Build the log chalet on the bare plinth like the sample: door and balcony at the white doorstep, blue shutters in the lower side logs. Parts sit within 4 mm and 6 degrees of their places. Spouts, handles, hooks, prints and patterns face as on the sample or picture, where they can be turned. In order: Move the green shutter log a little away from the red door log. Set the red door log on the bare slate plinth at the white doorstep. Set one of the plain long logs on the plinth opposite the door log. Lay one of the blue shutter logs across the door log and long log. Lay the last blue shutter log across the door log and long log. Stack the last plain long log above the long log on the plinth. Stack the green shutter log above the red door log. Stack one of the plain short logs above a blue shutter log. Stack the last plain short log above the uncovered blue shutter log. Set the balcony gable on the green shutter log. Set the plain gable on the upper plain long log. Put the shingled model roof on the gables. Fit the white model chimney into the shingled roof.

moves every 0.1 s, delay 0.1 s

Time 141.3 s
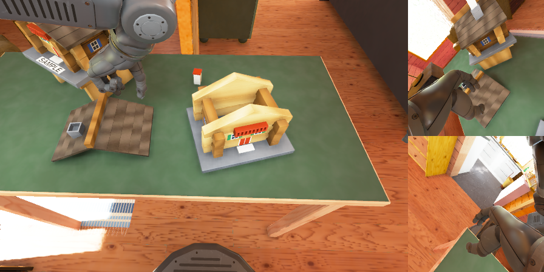C556 R606583298500600500523500403050t515514625i524579625m507579625r490540566l478539560e629521255 L457577332500600500596500472039t515480624i524426625m506426625r490460566l478461560e416507290

L459511492499481500500
L458514491499482500500
L459517492500484500500e477510491
L469519493500488500500
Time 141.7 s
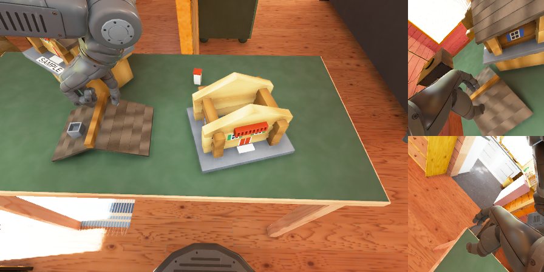C556 R606583298500600500523500403050t515514625i524579625m507579625r490540566l478539560e629521255 L439584329500600500600500500039t515480624i524426625m506426625r490460566l478461560e403512286

L481517495500493500500
L492511497
hold
hold
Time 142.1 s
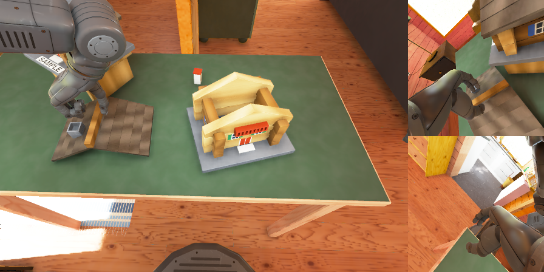C556 R606583298500600500523500403050t515514625i524579625m507579625r490540566l478539560e629521255 L434588327500600500600500506039t515480624i524426625m506426625r490460566l478461560e401514285

hold
L499499500
L499500500t500498500i500503500m500503500
L499505500501499500500t500496500i500505500m500505500
L499511500m500505500
L498514499t500496500i500505500m500504500
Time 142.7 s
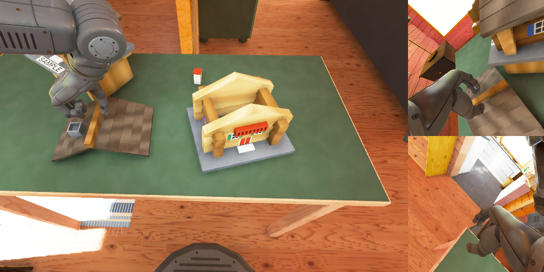C556 R606583298500600500523500403050t515514625i524579625m507579625r490540566l478539560e629521255 L434590328500600500600500507033t515478624i524430625m506430625r490460566l478461560e401515286

L499513499t500497500
L499508499t500500501i499500500m500501500
Lt501494499i499503499m500504499r500499499l500500499
Lt500499500i500501500m500501500r500499500
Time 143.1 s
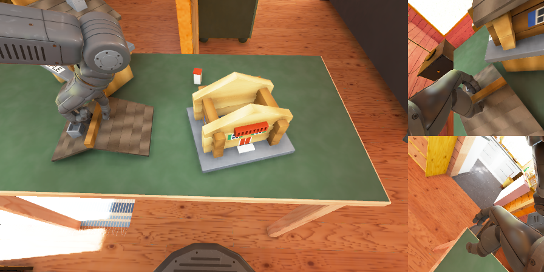C556 R606583298500600500523500403050t515514625i524579625m507579625r490540566l478539560e629521255 L434594328500600500600500507027t515475624i524433625m506433625r490460566l478461560e401517287

Lt500495499i500503500m500503499
Lt499501500i500499500m500499500r500500501l501500500
Lt500497500i500504500m500504500
Lt500492501
Lm500504500
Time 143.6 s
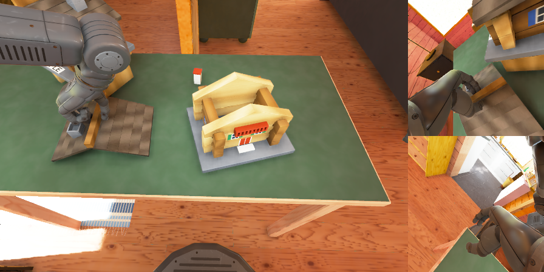C556 R606583298500600500523500403050t515514625i524579625m507579625r490540566l478539560e629521255 L434594328500600500600500507020t515471624i523436625m506436625r490460566l479461559e401517287

Lt500496500i500504500m500504500
Lt500501499i500504500m500502500
Lt500497499i500501500m501500500
Lt502481494i499506498m500506497r500500498l500499499
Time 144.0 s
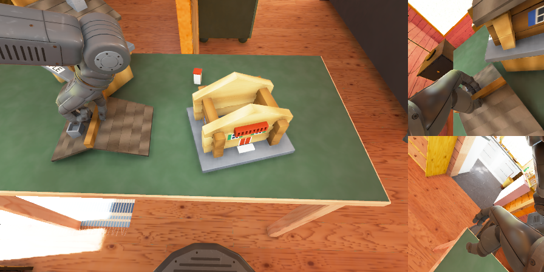C556 R606583298500600500523500403050t515514625i524579625m507579625r490540566l478539560e629521255 L434594328500600500600500507013t515468624i524440626m506439625r490460566l479461559e401517287

Lt504465485i498512494m499513493r500500497l500500498
Lt505459478i497519492m498519490l500500497
Lt505463480m499518490r500500497l501500497
L500498497t505465482i497518493m501518491r500500497
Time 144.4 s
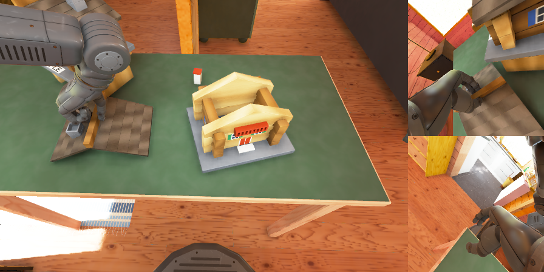C556 R606583298500600500523500403050t515514625i524579625m507579625r490540566l478539560e629521255 L434595328500600500600500507008t514463624i524439625m502440625r490460563l479461557e401517287

L501496494m503517491l501499498
L502492486t504467483i496517493m499516492r500500497l500500498
L505487476t504470485i496515494m498515493l500500498
R500499499 L510482472500503500500t503472487i497513495m498514494r499500497l500500498e499487492
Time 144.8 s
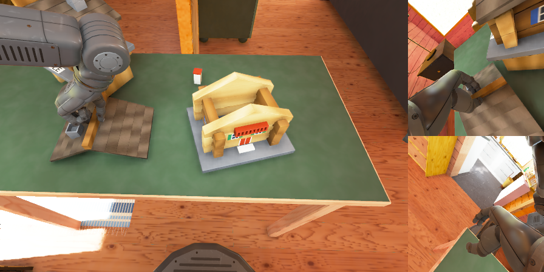C556 R606583298500600500523500403050t515514625i524579625m507579625r490540566l478539560e629521255 L434593324500600501600500507008t515463624i524440625m507439625r491460560l479460554e400515285

L516477477500510500500t503473488m499513494r499499497l500499498e504483493
L521475485500516500500t503474489m499513494
L523475492499519500500l500499499
L522477496499519500500t502475489i498513495m499513494r500499499l500499499
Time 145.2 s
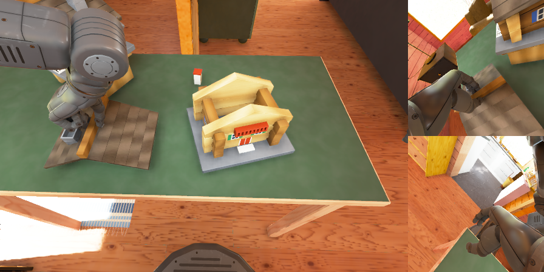C556 R606583298500600500523500403050t515514625i524579625m507579625r490540566l478539560e629521255 L440586317500600501600500495009t515463624i523439625m507439625r490459557l479460552e401511284

L521478497500520500500
L520480496500520500500
L519480496500521500500r500499499
L518481497500521500500
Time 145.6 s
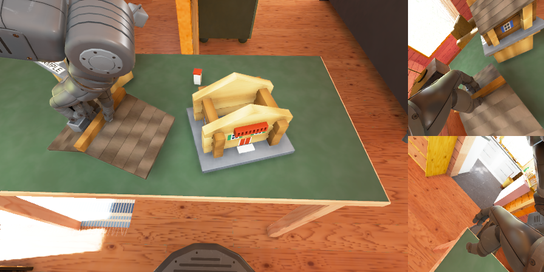C556 R606583298500600500523500403050t515514625i524579625m507579625r490540566l478539560e629521255 L449577316500600500595500468009t515463624i524439625m507439625r490458557l478459551e403506282

L518482498500520500500
L517482498500520500500e502491494
L517483497500520500500e501490493
L517483497500520499500
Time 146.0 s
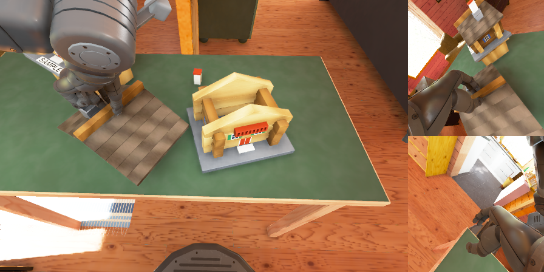C556 R606583298500600500523500403050t515514625i524579625m507579625r490540566l478539560e629521255 L458570315499600500580500440009t515463624i524439625m507439625r490458556l478459551e405501280

L517484498500520499500
L516485499500520499500
L516485500501520500500
L517486499501520500500
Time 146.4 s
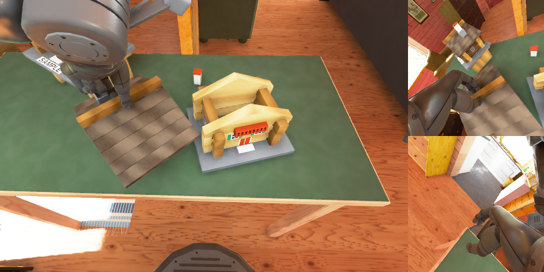C556 R606583298500600500523500403050t515514625i524579625m507579625r490540566l478539560e629521255 L464565315500600500563500422009t515463624i524439625m507439625r490458556l478459551e404501279

L517486499500521500500
L517486500500521499500
L517487501500520499500e498500498
L517488501500520500500e499500499
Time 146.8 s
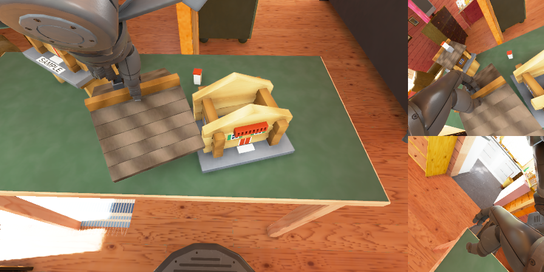C556 R606583298500600500523500403050t515514625i524579625m507579625r490540566l478539560e629521255 L472559315500600500535500406009t515463624i524439625m507439625r490458556l478459551e403501278

L518488501500520500500e500500500
L518489502500520499500
L518490502500520499500
L517491503500520500500
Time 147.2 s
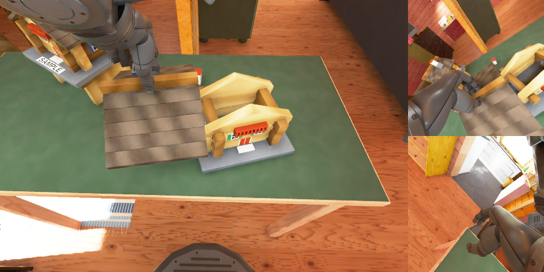C556 R606583298500600500523500403050t515514625i524579625m507579625r490540566l478539560e629521255 L480555316500600500508500400009t515463624i524439625m507439625r490458556l478459551e403501279

L518491503500520500500
L519492504501520499500
L520492504501521499500
L519493505500521499500
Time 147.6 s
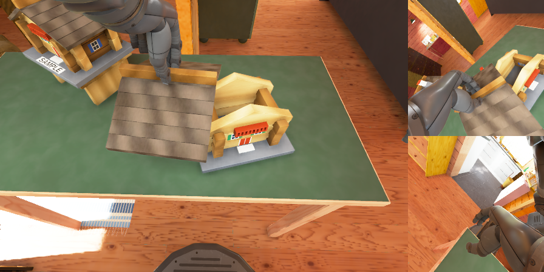C556 R606583298500600500523500403050t515514625i524579625m507579625r490540566l478539560e629521255 L487552318500600500479500402009t515463624i524439625m507439625r490458556l478459551e403504281

L520494506500520500500e506506509
L520496506500520500500e506506509
L521496507500520499500e508507510
L520497507500520499500
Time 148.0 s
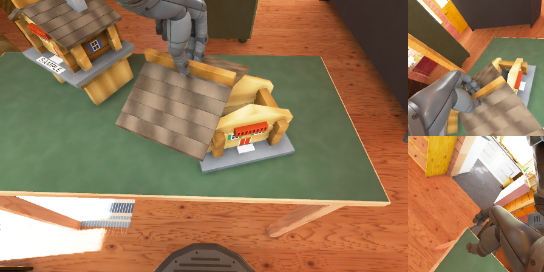C556 R606583298500600500523500403050t515514625i524579625m507579625r490540566l478539560e629521255 L496550321500600500452500412009t515463624i524439625m507439625r490458556l478459551e406507285

L520498508500520500500
L521499509501520500500
L522501509501520499500
L523503509500521499500
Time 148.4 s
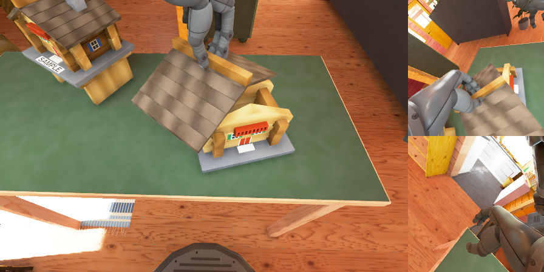C556 R606583298500600500524500403050t515514625i524579625m507579625r490540566l478539560e629521255 L505550325500600500430500429009t515463624i524439625m507439625r490458556l478459551e411511291

L522505509500521499500
L522508510500520500500
L522512510500520500500t503475489m499514493r500499500e522517515
L522517509500520500500e520519514
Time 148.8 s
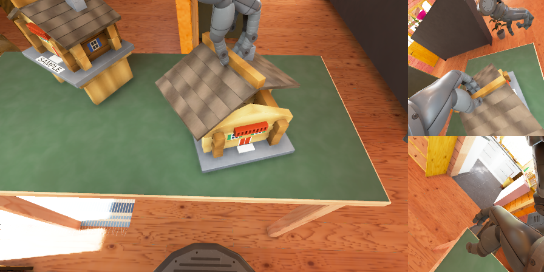C556 R606583298500600500523500403050t515514625i524579625m507579625r490540566l478539560e629521255 L514553329500600499413499451009t515463624i524439625m507439625r490458556l478459551e419518298

L519524507501520499500
L513526504501516499500
L506526503500509500500
L502518501
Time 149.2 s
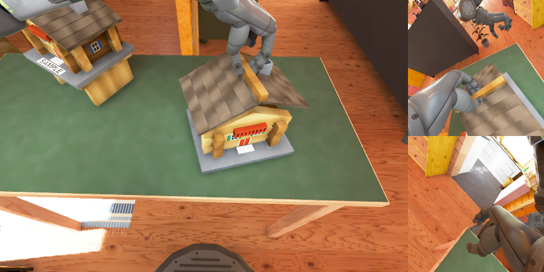C556 R606584298500600500523500403050t515514625i524579625m507579625r490540566l478539560e628521255 L521563332500600500404500472009t516463624i524439625m507439625r490457556l478459551e424526302

L500510500
L499503498501500499500
hold
hold
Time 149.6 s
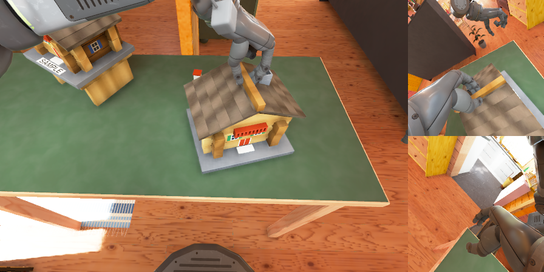C556 R606583298500600500524500403050t515514625i524579625m507579625r490540566l478539560e628521255 L521568333500600500403500475009t516463624i524439625m507439625r490457556l478459551e424530303

L499498499500500500500
hold
L499499499
L499501499500501500500
L499504500
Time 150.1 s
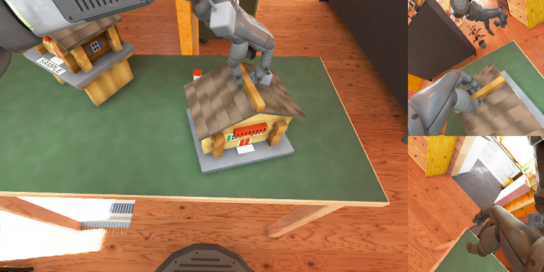C556 R606583298500600500523500403050t515514625i524579625m507579625r490540566l478539560e628521255 L521568333500600500403500475009t516463624i524439625m507439625r490457556l478459551e424530303

L499507500500501500500
L499510499
L499509498
L499505499
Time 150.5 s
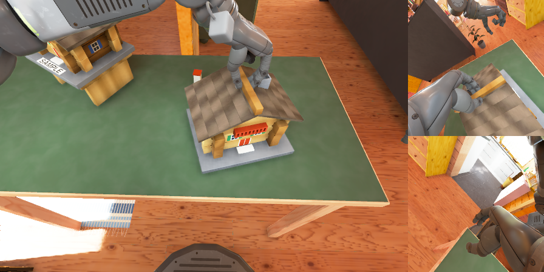C556 R606583298500600500523500403050t515514625i524579625m507579625r490540566l478539560e628521255 L521572333500600500403500476009t516463624i524439625m507440625r490457556l478459551e424532303

hold
hold
hold
L499500499t501486496i499507498m499507497
L499498499t500499500i500500501m500500501
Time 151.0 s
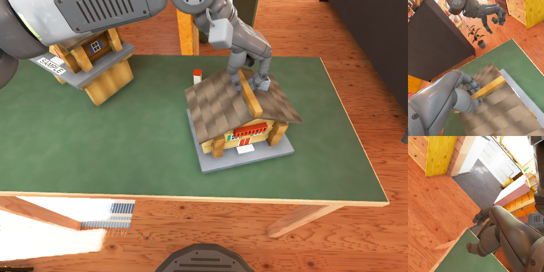C556 R606584298500600500523500403050t515514625i524579625m507579625r490540566l478539560e628521256 L522573333500600500403500476009t516464624i524439625m507440625r490457556l478459551e424533304

L499497499t500501500i500499500m500499500e501496500
L499496499t500501500i500498500m500498500e502495500
L499493499t500501499i500498499m500498499
L498488500t500502499i500497499m500497499
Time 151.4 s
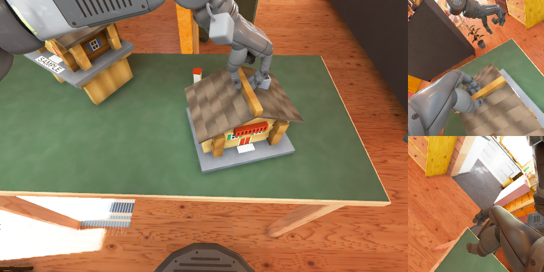C556 R606583298500600500523500403050t515514625i524579625m507579625r490540566l478539560e628521255 L522571333500600500403500476014t516466625i524437625m507437625r490457556l478459551e424530303

L496480503500498500500t500510499i500492500m500492500r500502503l500500502
L493474509500495500500t499515500i500487500m500487500r500503504l500501503
L487477521500490500500t499515501i500487501m499487501r500502507l501502506
L480486532500484500500i500493500m499493500e495491496
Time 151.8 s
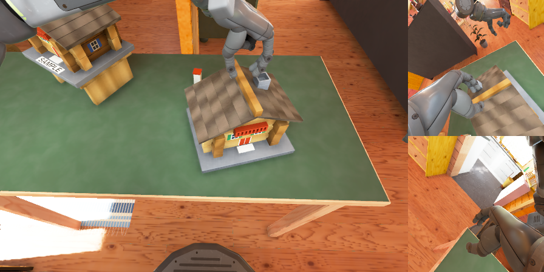C556 R606583298500600500523500403050t515514625i524579625m507579625r490540566l478539560e628521255 L519563337500600500405500470039t515479624i524425625m507425625r490460560l478460554e424527302

L477495536500481500500m499497500r500500504l500500503e494492496
L478501535500479500500t500502500r500500502l500500502
L480505532500479500500r500500502l500500502
L481506531501479500500r500500502
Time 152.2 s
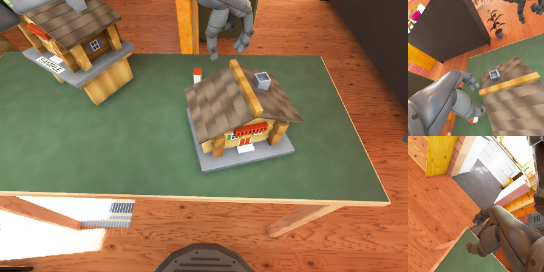C556 R606583298500600500523500403050t515514625i524579625m507579625r490540566l478539560e629521255 L512562350500600499415500448046t515484625i524423625m506422625r490460564l478460558e423525301

L481507529501480500500
L482507528501480500500
L482510528500479500500
L483513527500479500500e506497501
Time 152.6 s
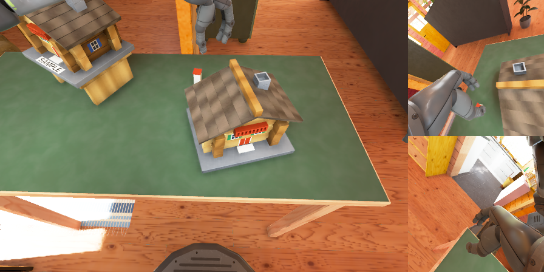C556 R606583298500600500523500403050t515514625i524579625m507579625r490540566l478539560e629521255 L503566363500600499436500423046t515484625i524423625m506422625r490460566l479461559e422525301

L484517526500479500500
L485520525501479500500
L486526522501480500500
L487532519501480501500
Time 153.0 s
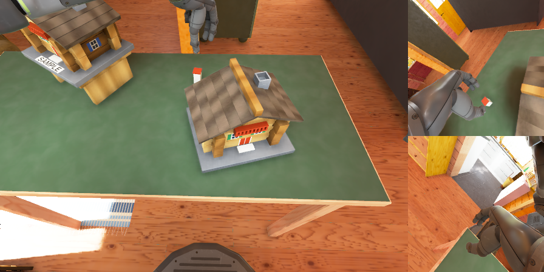C556 R606582298500600500523500403050t515514625i524579625m507579625r490540566l478539560e629521254 L497574373501600500460500408046t515484625i524423625m506422625r490460566l479461559e425525302

L489540515500481501500
L492544512500483500500e512516506
L495539507500490500500
L497528502501496500500
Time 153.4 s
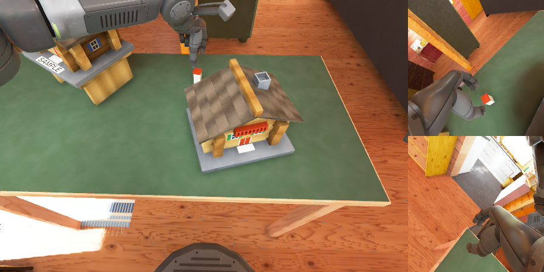C556 R606583298500600500523500403050t515514625i524579625m507579625r490540566l478539560e629521255 L494590379500600499481499402046t515484625i524423625m506422625r490460566l479461559e428530304

L499515499
hold
L499499499
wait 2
L499507499t500494499i500505500m500505500
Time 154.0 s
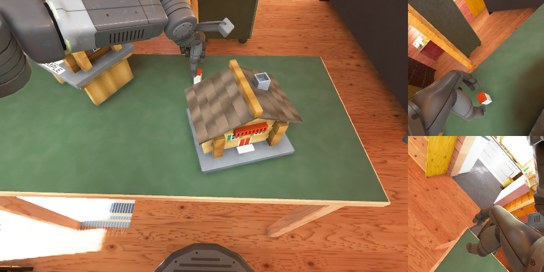C556 R606583298500600500524500403050t515514625i524579625m507579625r490540566l478539560e629521255 L494596379500600500482500402046t515484625i524423625m506422625r490460566l479461559e429534305

L499515499
L499520499t500495500
L499518499t500501500i499500500m500499500
L499511499t501491499i499505500m500504499r500500499
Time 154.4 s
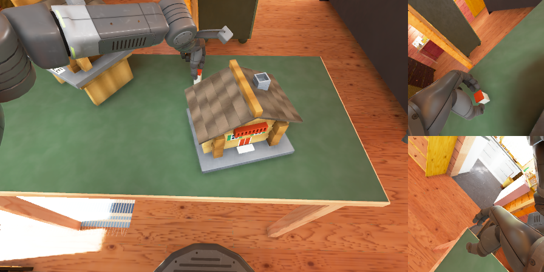C556 R606583298500600500523500403050t515514625i524579625m507579625r490540566l478539560e629521255 L494602379500600500482500402036t515479624i524428625m506427625r490460566l479461559e429538305

Lt500499500i500502500m500502500r500501500
L499499499t501492499i500504500m500504500r500500499
Lt501482495i499509498m500510498r500500497l500500498
Lt500502500i500499500m500500501r500500501l500500501
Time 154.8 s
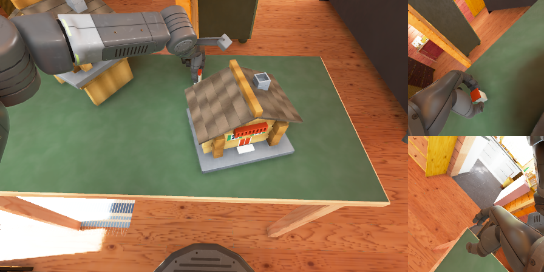C556 R606583298500600500523500403050t515514625i524579625m507579625r490540566l478539560e629521255 L494604379500600500482500402028t516473624i523431625m506430625r490460565l479461559e429538305

Lt499502502i501503501m500502501r500500501
Lt500500501i500502500m500501500l501500501
Lt502479493i499511497m499511496r500499498l501500498
Lt505462482i497520492m499520491r500500497
